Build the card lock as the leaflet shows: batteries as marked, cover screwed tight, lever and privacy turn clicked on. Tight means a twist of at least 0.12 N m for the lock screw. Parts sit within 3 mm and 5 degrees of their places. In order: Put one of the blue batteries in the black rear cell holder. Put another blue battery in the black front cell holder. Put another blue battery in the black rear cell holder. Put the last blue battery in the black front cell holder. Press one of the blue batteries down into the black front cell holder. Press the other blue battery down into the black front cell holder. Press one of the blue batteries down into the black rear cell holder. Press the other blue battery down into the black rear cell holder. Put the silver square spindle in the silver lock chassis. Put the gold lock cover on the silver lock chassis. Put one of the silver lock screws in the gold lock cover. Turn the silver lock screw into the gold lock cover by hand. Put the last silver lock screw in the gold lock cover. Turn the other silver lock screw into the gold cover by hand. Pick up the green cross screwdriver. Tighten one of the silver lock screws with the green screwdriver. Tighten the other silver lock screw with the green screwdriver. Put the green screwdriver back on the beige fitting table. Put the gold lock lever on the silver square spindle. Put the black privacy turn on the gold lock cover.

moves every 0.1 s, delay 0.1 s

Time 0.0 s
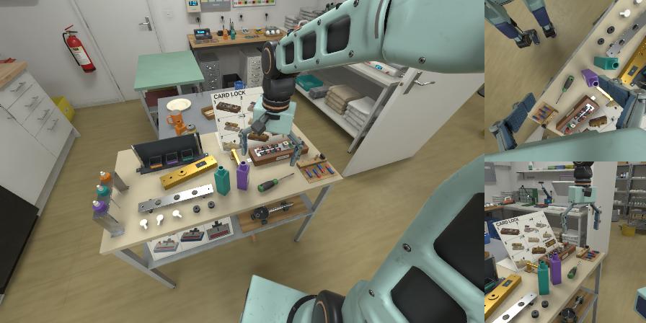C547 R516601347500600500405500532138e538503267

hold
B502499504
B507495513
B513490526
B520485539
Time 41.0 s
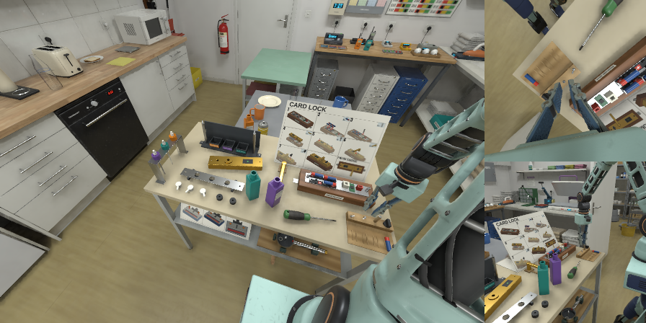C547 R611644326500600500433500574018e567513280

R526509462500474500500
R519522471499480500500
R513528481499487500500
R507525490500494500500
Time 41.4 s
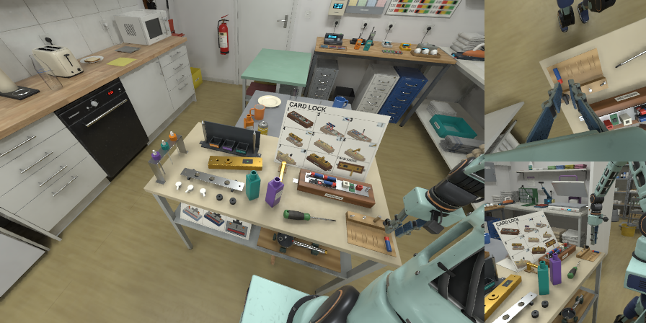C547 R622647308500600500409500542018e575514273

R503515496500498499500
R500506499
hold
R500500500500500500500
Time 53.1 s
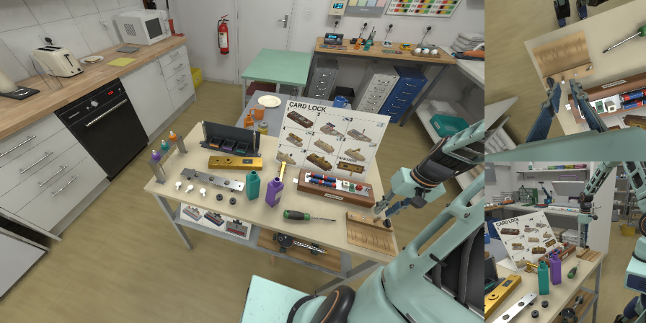C547 R621645324499600501406499534024e574516280

R501502498
R500500500499500499500
hold
R500500500500500500500
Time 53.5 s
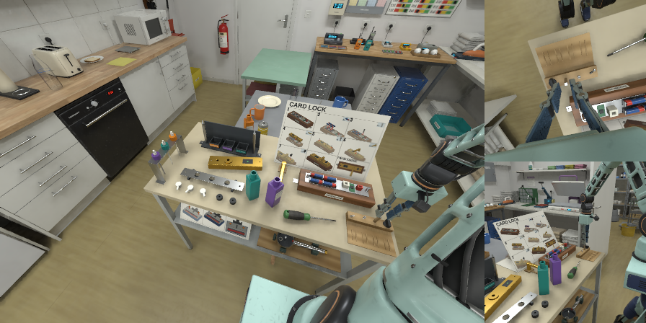C547 R622646323500600500405500532024e575517279

R500500500
hold
R500504501
R500508501
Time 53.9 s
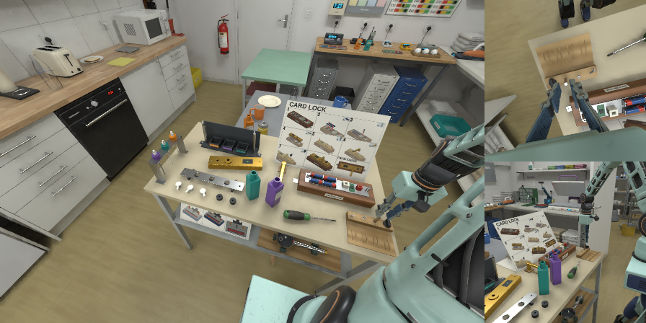C547 R622647323500600500405500532024e575517279

R500512501
R499514501
R499512501
R500508501
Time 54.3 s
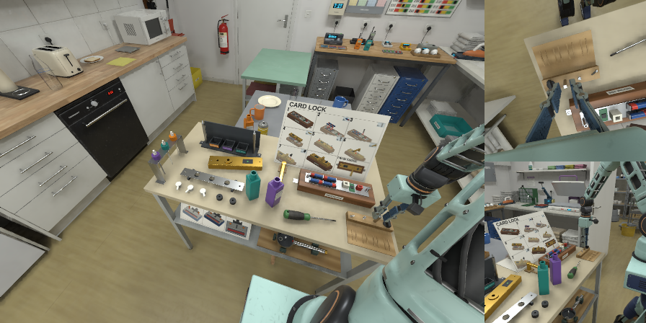C547 R622652323500600500405500532024e577519282

R500504500
hold
hold
hold
R500500500500500500476
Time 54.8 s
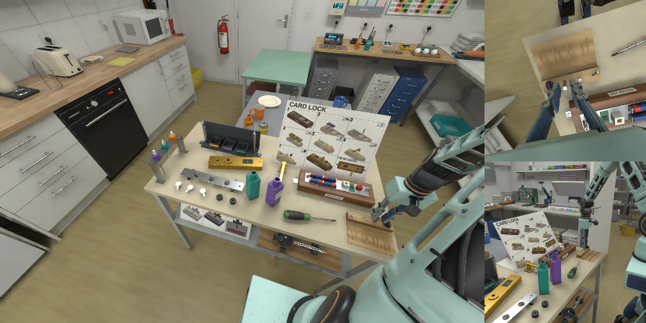C547 R622654324500600500405500532024e578520282

hold
hold
hold
hold
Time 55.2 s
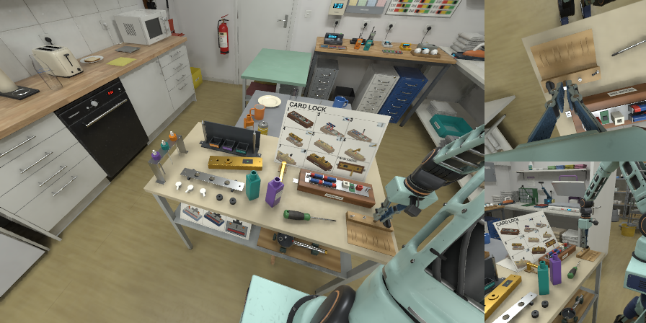C547 R622654324500600500405500532007e578520282

hold
R500497500
R500491500
R500480502
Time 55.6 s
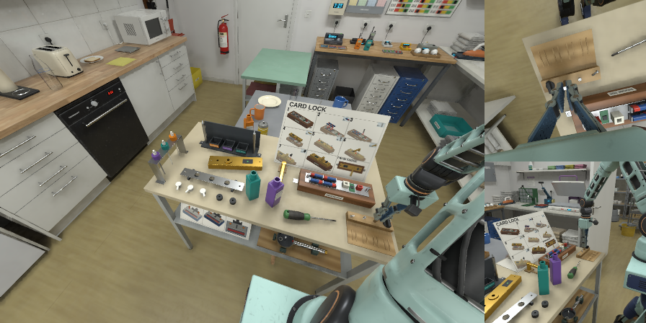C547 R622653323500600500405500532007e578520282

R498467506
R494463514e487489490
R488466525
R484478537
